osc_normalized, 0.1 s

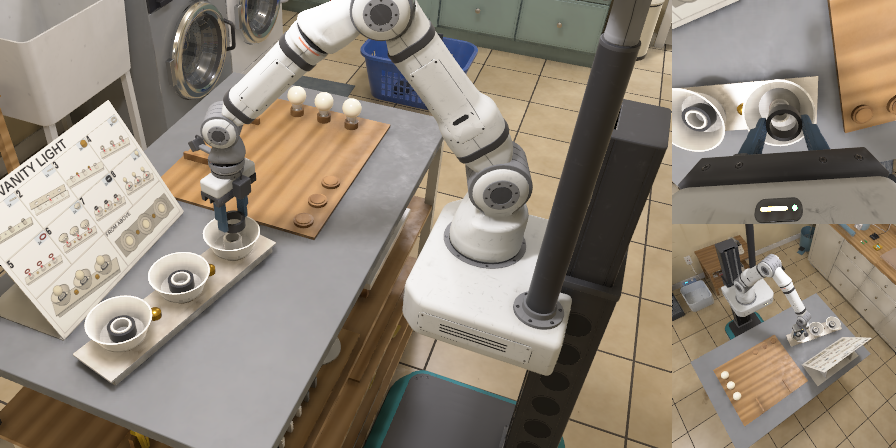R 548 166 117, 0 -1 -100, -20 -98 1, 49. Base. Camera -62 1081 1015, 29 -71 -64, -92 -40 2

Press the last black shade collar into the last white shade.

[0.001, 0.006, -0.034, 0.000, 0.000, 0.000, 0.30, 0.000, 0.000, 0.000]
